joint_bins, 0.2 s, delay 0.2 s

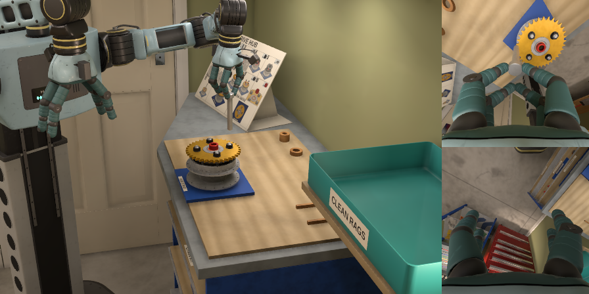R joints 132 17 -126 49 -47 102 114, 561 -191 372, 0 0 -100, 0 100 0, 112, tips 19 -66 131, 19 66 131, -19 66 131, -19 -66 131. L joints 98 72 -75 104 -77 115 -41, 411 353 263, -10 -2 -100, 24 -97 0, 18, tips 19 17 130, 19 -18 131, -19 -6 127, -19 6 127. Torso joints 717. Base. Camera 1507 -717 785, -66 63 -41, 69 72 0

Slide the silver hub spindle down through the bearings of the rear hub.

128 128 128 129 128 128 128 255 128 128 128 128 128 128 128 128 128 128 128 128 137 126 111 132 131 116 132 7 128 128 128 128 128 128 128 128 128 128 128 128 128 128 128 128
